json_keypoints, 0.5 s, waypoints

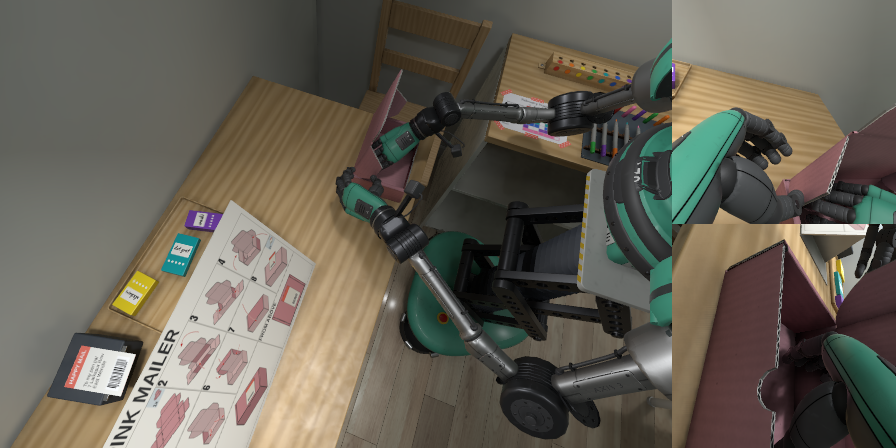R 519 -104 816, 44 -14 -89, 39 92 5, 96, tips 13 -9 122, 21 99 126, 4 107 125, -12 106 121, -28 93 107. L 535 35 934, 15 -84 -52, -99 -14 -6, 37, tips 14 -23 124, 21 -74 126, 4 -74 125, -13 -75 122, -28 -77 109. Base. Camera 472 417 1570, 11 -36 -93, -93 -36 2
{"right": {"points": [466.1, -87.4, 922.6, 495.9, -157.6, 813.2, 541.4, -51.1, 818.8], "thumb": [12.8, -9.0, 122.1], "index": [21.3, 99.2, 125.7], "middle": [4.1, 106.6, 125.4], "ring": [-12.0, 106.3, 121.2], "little": [-27.8, 93.2, 106.8]}, "left": {"points": [517.3, 135.9, 996.9, 507.3, 31.3, 932.3, 563.4, 39.2, 935.7], "thumb": [14.1, -22.6, 123.7], "index": [21.3, -74.5, 125.6], "middle": [3.9, -74.1, 125.4], "ring": [-13.0, -75.2, 121.9], "little": [-27.6, -77.1, 108.9]}, "base": [0.0, 0.0, 0.000]}

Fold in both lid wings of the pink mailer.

{"right": {"points": [469.2, -89.1, 908.5, 496.4, -159.4, 798.7, 541.9, -53.1, 802.8], "thumb": [18.8, -8.0, 123.1], "index": [25.1, 99.5, 126.5], "middle": [4.1, 106.8, 125.4], "ring": [-13.1, 108.3, 121.2], "little": [-29.8, 94.3, 106.8]}, "left": {"points": [543.5, 84.0, 1001.7, 520.0, -19.0, 937.2, 580.7, -17.3, 940.9], "thumb": [14.7, -19.3, 124.7], "little": [-27.5, -77.3, 108.8]}}
